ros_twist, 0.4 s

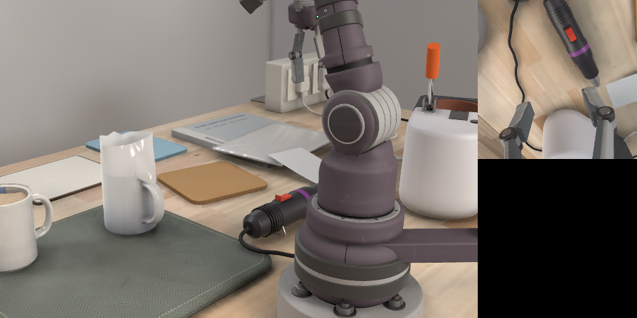R 236 22 1148, 5 -8 -100, 86 50 0, 49. Camera -676 157 1340, 94 -3 -33, -3 -100 0

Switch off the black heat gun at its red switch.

twist: {linear: {x: 0.011, y: 0.007, z: -0.108}, angular: {x: 0.57, y: 0.15, z: -0.40}}
gripper: {position: 0.000}
